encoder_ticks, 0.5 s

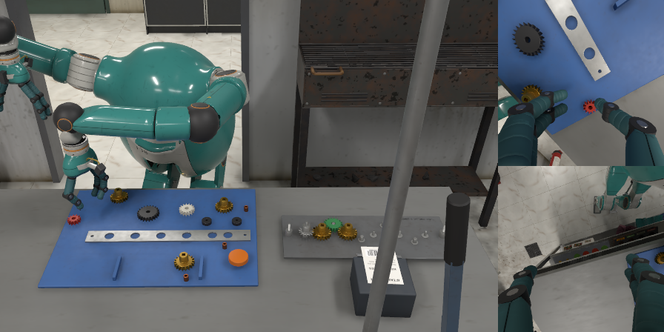R joints 138 111 -73 131 128 -108 -33, 301 -319 211, 0 0 -100, 0 100 0, 126, tips 0 -75 146, 12 74 147, -12 74 147. L joints 124 36 -74 85 -79 94 56, 494 -29 93, 0 1 -100, 93 -36 -1, 39, tips 0 29 146, 12 -27 146, -12 -27 147. Torso joints 390. Base. Camera 1402 625 902, -80 -20 -56, -24 97 0
3616,3310,1223,3543,3505,824,1668,126,0,-75,146,12,74,147,-12,74,147,3457,2454,1201,3019,1152,3121,2689,39,0,29,146,12,-27,146,-12,-27,147,390,0,0,2048

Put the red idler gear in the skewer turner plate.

3616,3312,1222,3543,3504,825,1666,126,0,-75,146,12,74,147,-12,74,147,3461,2337,1183,2895,1123,3096,2674,39,0,29,145,12,-28,146,-12,-28,147,390,0,0,2048
